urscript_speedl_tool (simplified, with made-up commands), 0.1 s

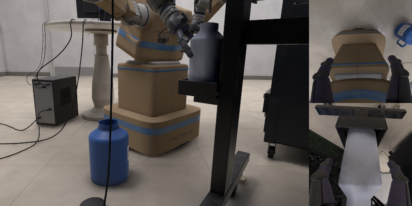R 140 -1 700, 56 74 -38, 56 0 83, 126, tips 0 -74 146, 0 74 147. L 192 -20 1182, -16 97 16, -69 0 -73, 126, tips 0 75 146, 0 -74 147. Camera 547, 0 22 98, 100 -2 0

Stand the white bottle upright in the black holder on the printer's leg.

right: speedl(in_tool([0.097, 0.001, -0.148, 0.00, 0.00, 0.00]), a=5)
right: rq_move(0)
right: set_thumb([0.000, 0.000, 0.000])
right: set_index([0.000, 0.000, 0.000])
left: speedl(in_tool([0.000, 0.000, 0.000, 0.00, 0.00, 0.00]), a=5)
left: rq_move(0)
left: set_thumb([0.000, 0.000, 0.000])
left: set_index([0.000, 0.000, 0.000])
